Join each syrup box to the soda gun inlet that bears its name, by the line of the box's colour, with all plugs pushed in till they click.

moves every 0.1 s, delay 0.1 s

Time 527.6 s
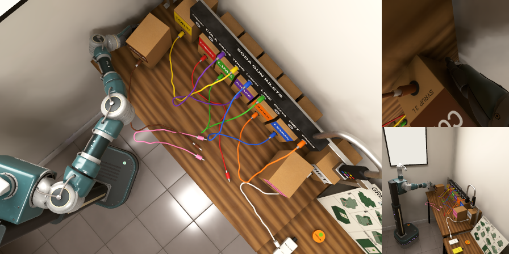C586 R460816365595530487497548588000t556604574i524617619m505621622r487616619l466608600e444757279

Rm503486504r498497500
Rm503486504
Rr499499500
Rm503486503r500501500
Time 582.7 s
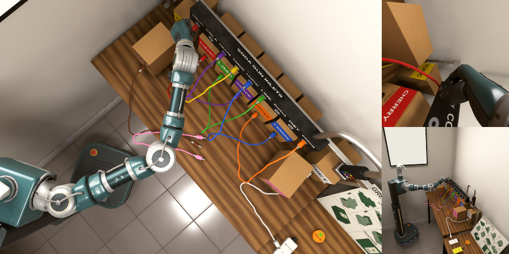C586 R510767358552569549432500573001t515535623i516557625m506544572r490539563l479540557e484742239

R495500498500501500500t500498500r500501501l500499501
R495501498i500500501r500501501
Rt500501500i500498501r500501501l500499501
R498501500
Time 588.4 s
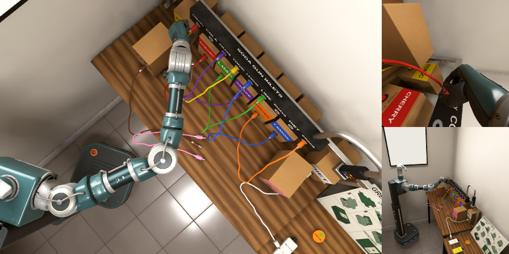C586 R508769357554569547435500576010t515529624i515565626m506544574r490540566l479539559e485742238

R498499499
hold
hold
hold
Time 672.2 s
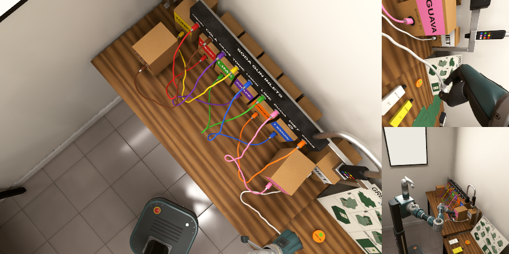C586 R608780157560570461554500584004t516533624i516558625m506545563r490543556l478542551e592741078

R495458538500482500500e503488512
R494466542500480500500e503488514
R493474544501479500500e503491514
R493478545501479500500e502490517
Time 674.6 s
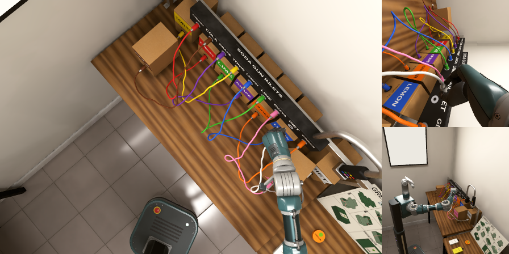C586 R589759259554570547434500575004t516533624i516558626m506545563r490543556l478542551e585729138

Rt502516495i503484494
hold
Rt502516495
hold
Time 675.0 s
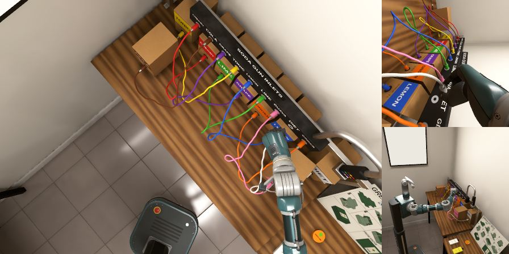C586 R589759259554570547434500575005t515532624i517558626m506545562r490543555l478542550e585729138

hold
hold
hold
R497499499
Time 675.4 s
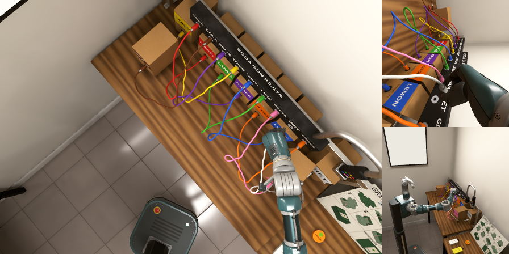C586 R589759259554570547434500575005t515532624i518558626m506545562r490543555l478542550e585729138

Rt504516495m500500501r500500501l501500501
hold
hold
R503505499499501501500
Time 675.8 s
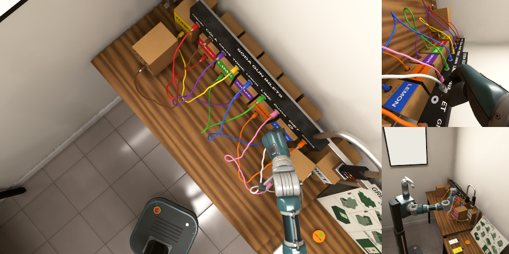C586 R589759259554570547434500575005t515532624i518558626m506545563r490543556l478542551e585729138

R509512500498503502500
R513517501497504503500
R514518501497504504500
R511514503497503503500t505517495
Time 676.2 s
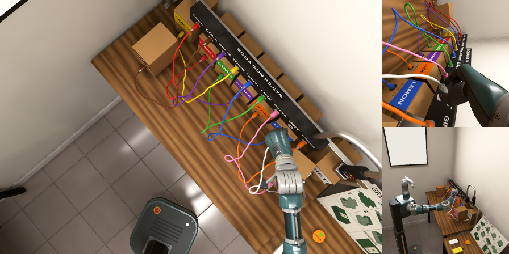C586 R593765259553573543437500578005t516532624i518558626m506545563r490543556l478542551e585731139

R509510504498502502500
R506504506
R504502505
R503499504
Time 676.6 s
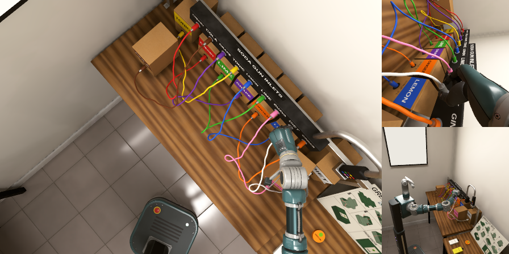C586 R598769262552575540439500579004t518532624i518558626m506545563r490543556l478542551e584734143

R503497502
R503497502
R503499502t502519493i502480491
R503501502t502523491i502476489
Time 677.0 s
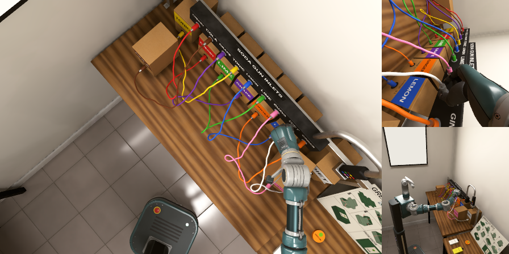C586 R599769263552575540439500579004t518532624i518558626m506545563r490543556l478542551e583734144

R503501503t502527489i502473487
Rt502530487i500471485
R501498501t504533485i504468483
R502497499t504535483i506468482
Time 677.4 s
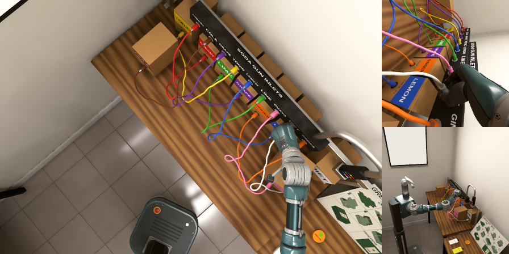C586 R599769264552575540439500579004t518532624i517557625m506545563r490543556l478542551e582735146

R502497499
hold
hold
R500497499t502518494i503482493
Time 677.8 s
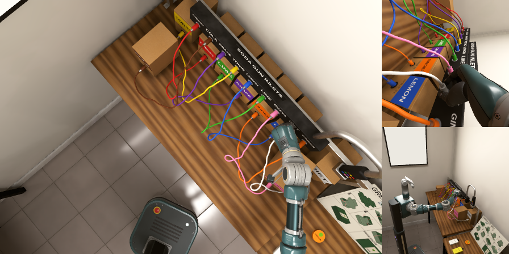C586 R599769263552575540439500579003t518533624i517558625m506545563r490543556l478542551e582735145

R498497498t500499500i500499500
R497498497i499501500
R494498496t500499500i498501500
R488498489t500499499i499501499
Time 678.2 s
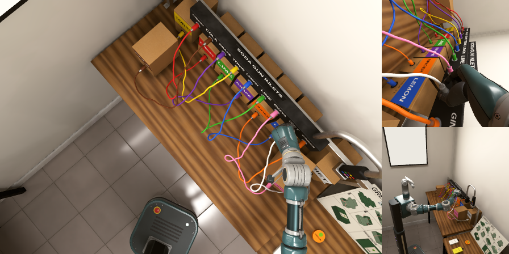C586 R599769263552575540439500579007t518531624i517560626m506545563r490543556l478542551e583735144

R481498484t500498499i499502499e508494484
R483499486t499497500i499505499m500498503r500498503l500498502e506495487
R491500493t498498501i498505500m500498505r500497504l500499503
Rt498499501i499503500m500499508r500498507l501498506
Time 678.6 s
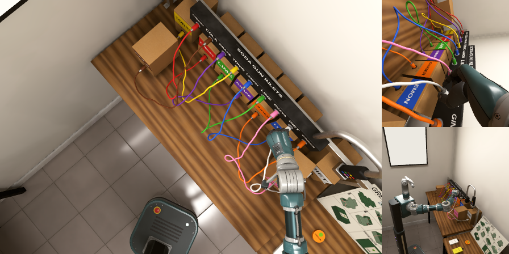C586 R594768258553575540439500579011t517528624i516565625m506543566r490541558l478541553e585733139

Rl500500504
Rt499501500m500500504r500500504l500500502
Rm500500502r500500502l500500502
Rm500500502r500500502
Rm500500502r500500502
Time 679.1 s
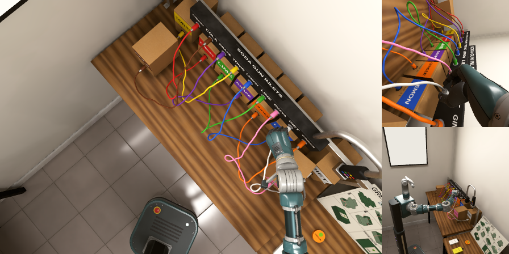C586 R594769258552575540439500579011t515528625i515566625m507543573r490540565l478540558e585733139

Rm500501502l500500501
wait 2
R498499498503497496500t500505500i500496500l501499501
R498499497505494494500
R499500497505494495500t500505500i500496500
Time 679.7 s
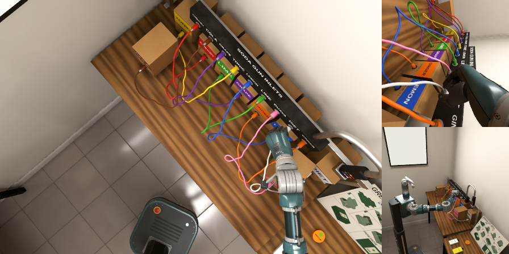C586 R594769258554571545436500577007t515532625i515563625m507544574r490540566l479539559e586733138

Rt500504500i500496500
Rt500501500i500498500
Rt501513496i502488496m500500499r500500499l500500499
Rt503528488i505474488m500500497r500500497l500500497
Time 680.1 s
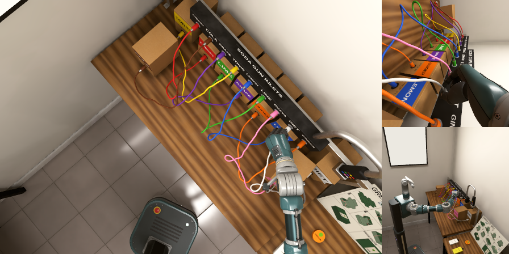C586 R594769258554570548434499575000t515536624i516558625m507544574r490540566l479539559e587734137

Rt505535482i507468483
R500499501t504531485i506472486m500500497r500500497l501500497
R502499503t503530485m500500497r500500497l501501497
R504499504t503528487i505475487m500500497r500500497
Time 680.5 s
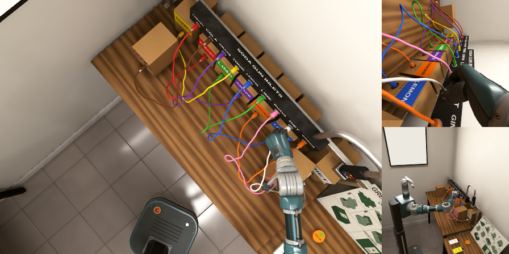C586 R595769259554570548434500575000t516538624i516556624m507544570r490540562l479539555e587734137

R507499505t502524490i504478490m500500497r500500497l500500498
Rt502521492i504481492m500500497r500500497l500500498
Rt500518493i502484493m500500497l500500498
R504501503t499516494i499485494m500500497r500501498l500501498
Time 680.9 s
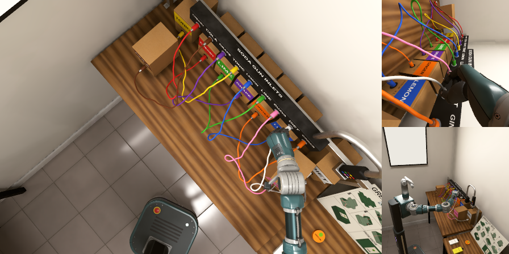C586 R596768259554570548434500575000t519538624i524556625m507544567r491540559l479540553e586735139

Rt498514495i495487495m500500497
Rr499501498l500501499
Rt499513495m500501498r499501499l500501499
Rt498510497i500492497
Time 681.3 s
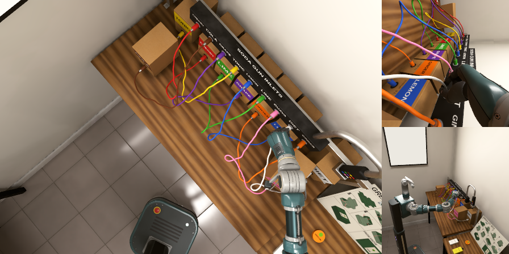C586 R596770260553570547434500575000t519541623i518553624m507544563r490541557l479541551e586735139

R502494501t498507498i500495498r500502499
R505494503t497505498i499496498
R508494505t497503499i500499500
R510495505t496501499i499501500m500500501r500500501l500500501
R513495506t496502499m500499502l500500502
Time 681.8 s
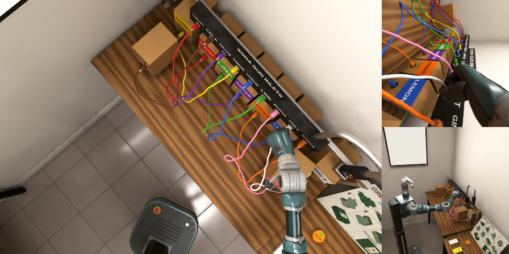C586 R596770260553570547433500575000t519541623i517552623m507545563r490543556l478541551e586736140

R515496506m500499503r500499502
R514495505t496504499i499498500
Rt497511497i501493498
Rt498518493i502486494m500500499r500500499
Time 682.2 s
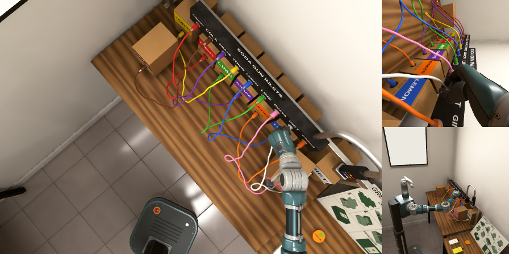C586 R597770261553571547433500574000t520540623i517553623m507544565r490542558l478541553e585737141

Rt498516493i502487494m500501498r500501499l501500499
Rt496511496i500491497r500501498
R510495503t497506498i500495499l500500499
R503497501t499502500i500499500m500499501r500499500l500500501
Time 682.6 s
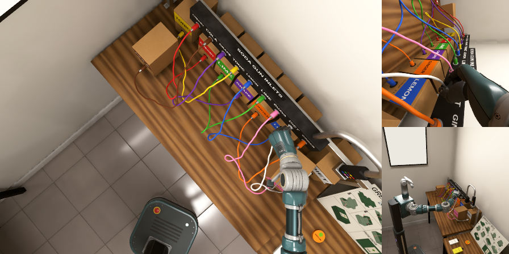C586 R598770261552571547433500574000t521541623i519552623m507545564r490543557l479541552e585737141

R497499498t500499500i500501500r500499501
R495499497l500500501
R495498497t499498500i499502500
R494496496t500498500i500502500
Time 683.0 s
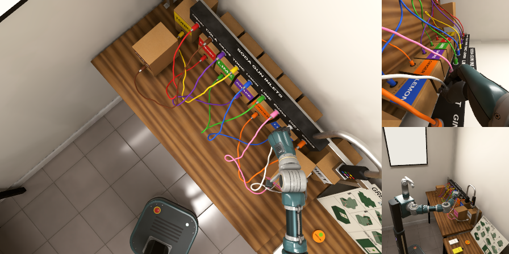C586 R597770261554570548434499575000t521540624i518554624m507544565r490542558l478541553e586736139

R493495495t499492500i499508500m500500502r500500502l500500501e501496498
R494496496t497491500i498511501m500500506r500500503l501498503e500494499
R495497497t496492500i497510501r500499504l500499503e500498499
Ri498504501m499500506r500500504
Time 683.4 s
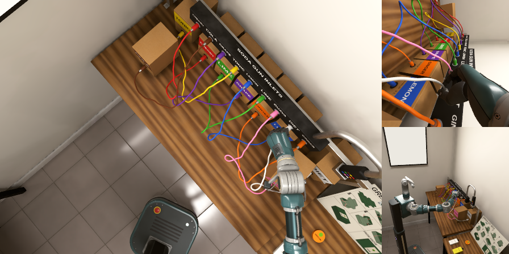C586 R595769259554569548434499575006t519532624i517563624m507544569r490542560l478540555e586734138

Rt497498501m499499503l501499503
R498500499m500500502r500500502l501499503
Rm500500502r500500502l501499503
Rt499499500i499501500
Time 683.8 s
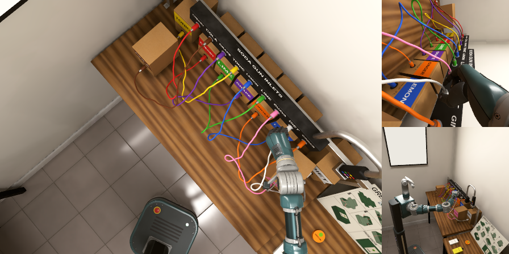C586 R595769259554570548434499575011t515529625i516565625m506543573r490541564l479539558e586734138

R497494498t500497500i500503501r500499502
R494486497
R489476497i500501500
R482471498
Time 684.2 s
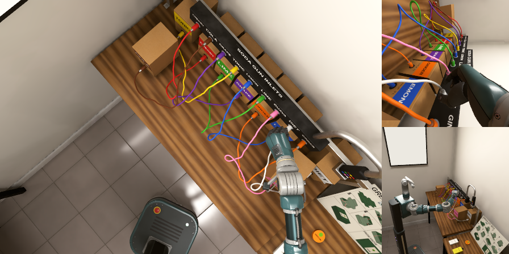C586 R594766259554570548434499575015t515526625i516568626m506543574r490540566l479539559e586733137

R480472499
R483480499
R489489500
R495495500
